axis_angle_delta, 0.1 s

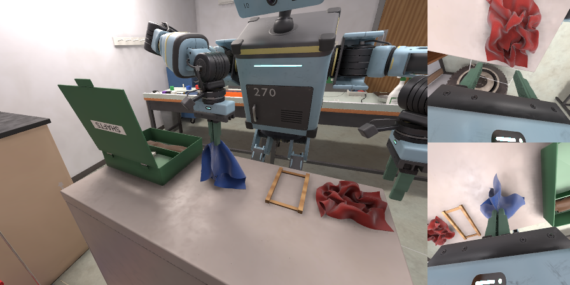R 482 -93 168, 0 0 -100, -11 -99 0, 2. L 424 348 109, 0 0 -100, -100 1 0, 69. Base. Camera 943 169 420, -78 -45 -44, -48 88 -5

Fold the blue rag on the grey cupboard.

right position: 0.1 -1.6 1.2; rotation: 0.00 0.00 1.00 1.5; gripper: 0.0
left position: 0.0 0.0 0.0
base: 0.0 0.0 0.0
